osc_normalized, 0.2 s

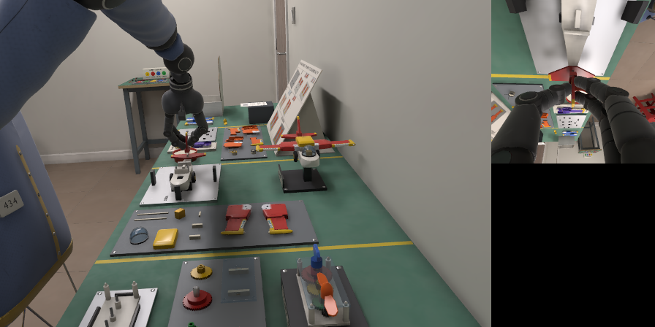R 488 295 93, -9 40 -91, -99 -8 7, 0, tips 0 -12 176, 15 10 178, -15 10 178. Base. Camera 728 -858 398, -6 95 -32, 100 4 -6

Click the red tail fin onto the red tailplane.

[0.003, 0.004, -0.025, 0.002, 0.007, 0.000, 1.00, 0.000, 0.000, 0.000, 0.000, 0.000, 0.000, 0.000, 0.000, 0.000, 0.000, 0.000, 0.000]
